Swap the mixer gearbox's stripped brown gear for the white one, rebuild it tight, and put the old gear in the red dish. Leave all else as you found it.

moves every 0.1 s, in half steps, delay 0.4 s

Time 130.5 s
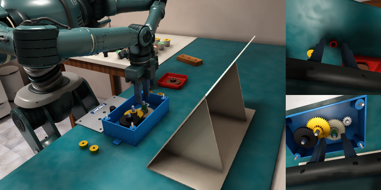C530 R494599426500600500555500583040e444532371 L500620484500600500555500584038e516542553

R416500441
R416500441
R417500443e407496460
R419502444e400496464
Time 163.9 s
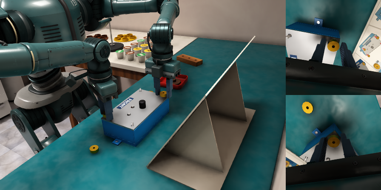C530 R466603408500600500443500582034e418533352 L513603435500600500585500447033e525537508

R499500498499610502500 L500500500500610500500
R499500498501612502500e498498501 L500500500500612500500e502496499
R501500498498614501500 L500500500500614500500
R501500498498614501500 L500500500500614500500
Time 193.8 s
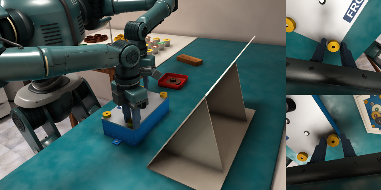C530 R486603394500600500568500427034e424536354 L492603449500600500402500522033e525536515

R500498500502392499500 L500500500500392500500
R500498500502412499500 L500500500500412500500
R500500500500440500487 L500500500500440500488
R500500500500488500500 L500500500500488500500
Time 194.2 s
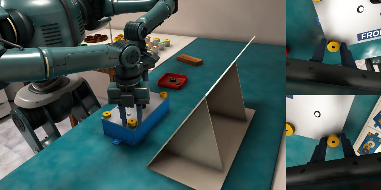C530 R486603394500600500600500502034e424536355 L492604449500600500418500442033e525537515

R500500500500536500500e498494499 L500500500500536500500e501494498
R500500500500576500500 L500500500500576500500
R500502500498600501500 L500500500500600500500
R500502500498610501500 L500500500500610500500
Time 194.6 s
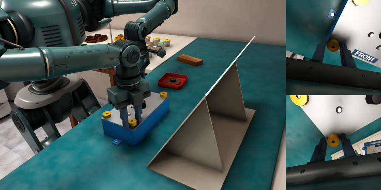C530 R486603394500600500579500561031e424536355 L492603449500600500469500405028e525538515

R500502500498612501500 L500500500500612500500e499492498
R500502500500612500500e498496499 L500500500500612500500
R500502500501612502500 L500500500500612500500
R500502500499612502500 L500500500500614500500
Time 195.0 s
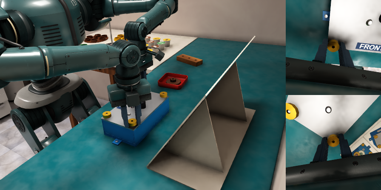C530 R486603394500600500598500519026e424536355 L492603449500600500429500429026e525538515

R500502500499614502500 L500502500500614500500
R500502500499614502500 L500502500500612500500
R500502500498612501500e500496500 L500502500500612500500e500492500
R500502500500612500500 L500502500500612500500
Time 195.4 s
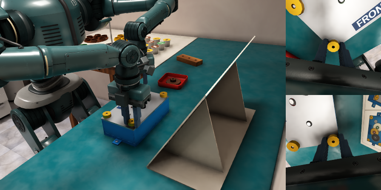C530 R486603394500600500580500440026e424535354 L492603449500600500400500504026e525536515

R500502500500612500500 L502502499500612500500
R500502500499612502500 L502502499500612500500
R500502500499612502500e500494500 L502502499500612500500
R500502500499614502500 L502502499500614500500
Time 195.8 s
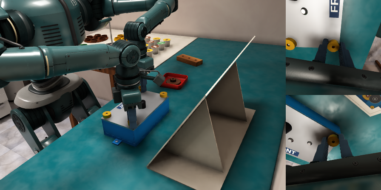C530 R486603394500600500510500400026e424535355 L492603449500600500436500577026e525536515

R500502500499614502500 L502502499500614500500e500492500
R500502500499612502500 L502502499500612500500
R500502500499612502500 L502502499500612500500
R500502500499612502500 L502502499500612500500
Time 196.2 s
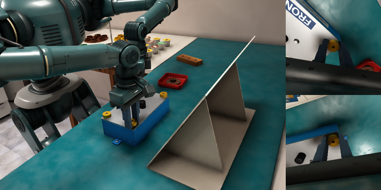C530 R486603394500600500433500426026e424535355 L492603449500600500514500599026e525535515

R500502500501608502500e500494500 L502502499500608500500
R500502500501590502500 L502502499500590500500
R500502500501566502500 L500502500500566500500
R500502500501536502500 L500502500500534500500
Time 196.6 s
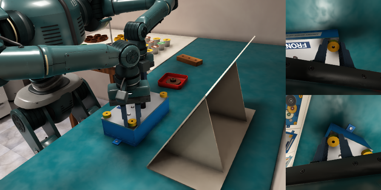C530 R486603394500600500400500500026e424535355 L492604449500600500583500556026e525534515

L500502500500512500500
hold
hold
R500502500501476502510 L500502500500476500510
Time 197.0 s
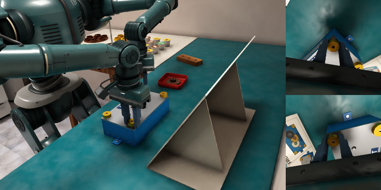C530 R486603394501600500421500561026e424534355 L492604449500600500600500494026e525534515

R500502500500448500508 L500502500500450500508
R502500499500420500500 L500502500500422500500e500496500
R500498500502400499500 L500498500500402500500
R500498500502390499500 L500498500500394500500
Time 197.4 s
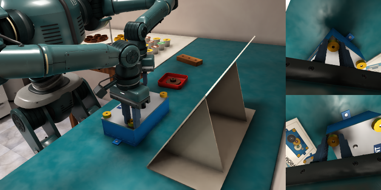C530 R486603394500600500425500566026e424534355 L492604449500600500599500488026e525534515

R500500500502388499500e498496499 L499500498500392500500
R500500500499388498500 L500500500500390500500
R500500500499388498500 L500500500500390500500
R500500500502386499500 L500500500500392500500e499496498
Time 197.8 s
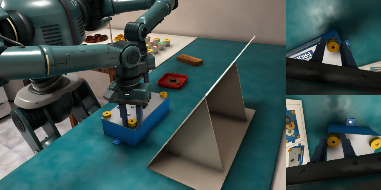C530 R486603394500600500402500517034e424535355 L492604449500600500592500540034e525534515

R502500499502386499500 L500500500500392500500
R500500500502388499500 L500500500500392500500
R500500500499388498500 L500502500500390500500
R500500500499388498500e498496499 L500500500500390500500
